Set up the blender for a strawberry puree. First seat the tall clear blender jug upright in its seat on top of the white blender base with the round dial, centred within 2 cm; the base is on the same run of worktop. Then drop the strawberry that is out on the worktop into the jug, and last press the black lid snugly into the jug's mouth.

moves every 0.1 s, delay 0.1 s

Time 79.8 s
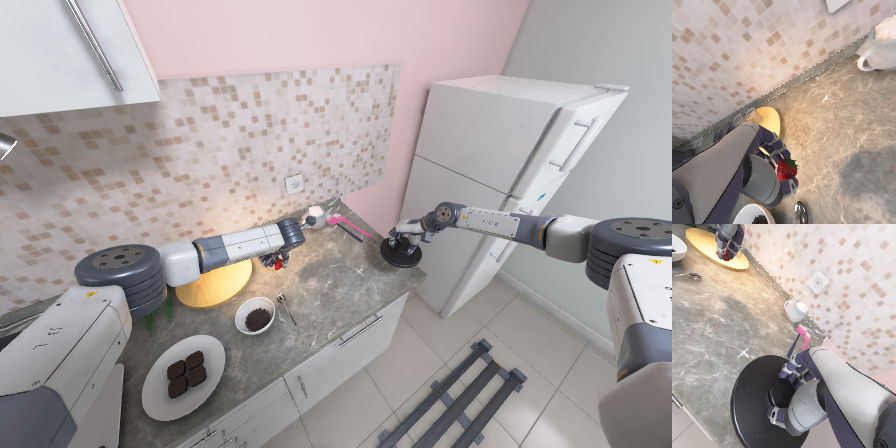C540 R556643390498600502425497566042t516518624i521574625m504577625r488569621l473570610e612564308 L451651377501600498577498436026t515475624i521432625m504434625r488439622l472437609e413578304 E492540

R496446488502497503500 L503466450496521497500e457476480
R497446488502497504500t501538487r500497500 L503467450496521498500e462478479
R497446489502497504500 L504467450496521498500e464480477
R497446489502497503500 L505467450496521498500e468480477
R497446489503497503500 L505467450496521498500e472482477
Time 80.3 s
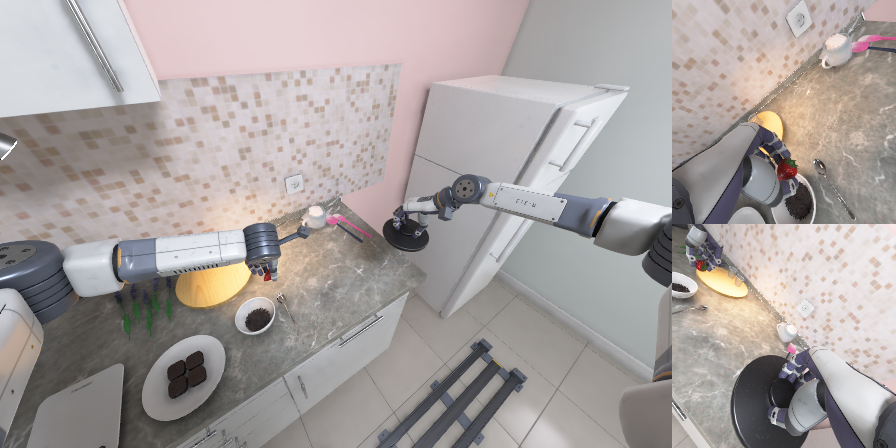C540 R554617384492600506422490562042t515519624i521574625m504577625r487569622l473570610e620555300 L453634352503600493550492414026t515475624i521432625m504434625r488439622l472437609e392566294 E492540

R497447489503497503500r501495499 L505468449496521499500e475480478
R497447489502498504500e507486488 L506468449496521499500
R497447489502498503500 L507468449496521499500
R497446489502497503500 L508468449495521499500
R497447489502497503500 L507471453496519499500
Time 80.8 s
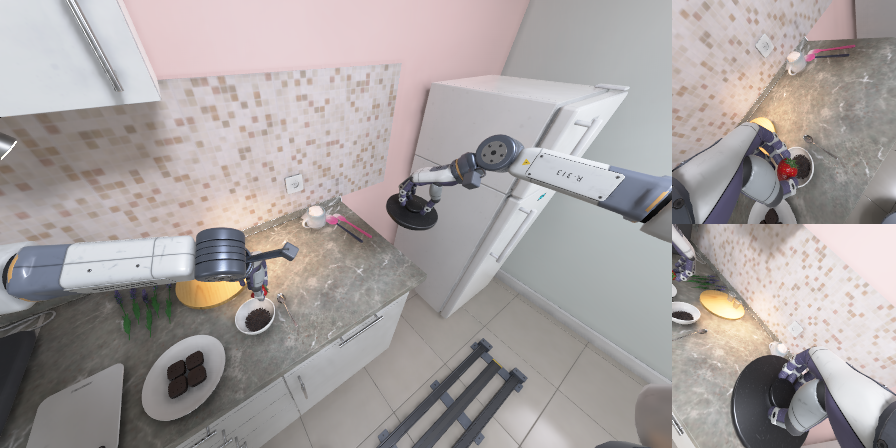C540 R553590379486599510421483558042t515518624i521574625m504577625r488569622l473570610e624547293 L455618327502599486517486402026t515475624i521432625m504434625r488439622l472437609e380557283 E492540

R497446489502497504500 L505481469497513499500
R497450489502497503500 L502492486
R498468493501498502500
hold
hold
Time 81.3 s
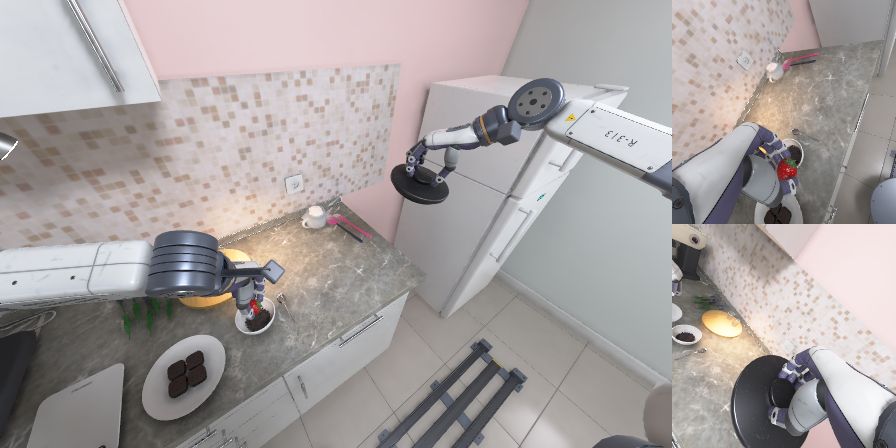C540 R551566374481597513419477554042t515518624i521574625m504577625r488569622l473570610e625543291 L457610314500598483499483402026t515475624i521432625m504434625r488439622l472437609e376553278 E492540

hold
hold
B499501500
B498504501
Lt499495499 B496509502
